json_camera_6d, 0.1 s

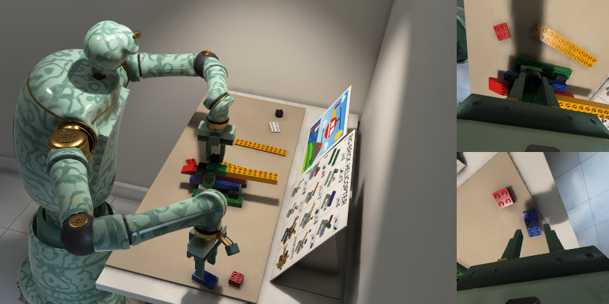R -58 295 1291, -6 80 60, -52 49 -70, 43. L -42 18 1601, -7 79 61, 98 16 -10, 30. Base. Camera 1084, 7 -80 -60
{"right": {"position": [-0.058, 0.295, 1.291], "rotation": [0.853, 0.355, -0.383, -0.518, 0.487, -0.703], "gripper": 0.043}, "left": {"position": [-0.042, 0.018, 1.601], "rotation": [0.176, -0.588, 0.789, 0.982, 0.160, -0.100], "gripper": 0.030}, "base": [0.000, 0.000, 0.000]}

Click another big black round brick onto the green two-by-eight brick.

{"right": {"position": [-0.058, 0.296, 1.291], "rotation": [0.853, 0.355, -0.382, -0.518, 0.487, -0.704], "gripper": 0.043}, "left": {"position": [-0.044, 0.022, 1.605], "rotation": [0.177, -0.590, 0.787, 0.981, 0.168, -0.095], "gripper": 0.000}, "base": [0.000, 0.000, 0.000]}
